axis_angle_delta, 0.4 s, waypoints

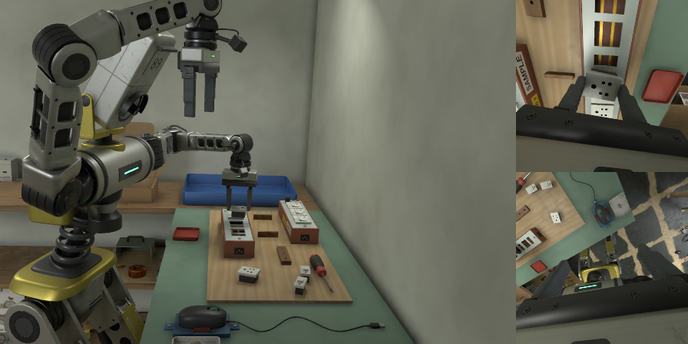R 323 -110 1291, 0 0 -100, 0 -100 0, 110. L 277 433 925, 0 0 -100, -99 -15 0, 53. Base. Camera 660 -1086 1390, -20 95 -22, 97 22 5

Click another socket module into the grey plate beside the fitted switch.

right position: 0.0 0.0 0.0
left position: -0.9 1.1 -2.1; rotation: 0.03 0.04 1.00 10.1; gripper: 4.3
base: 0.0 0.0 0.0
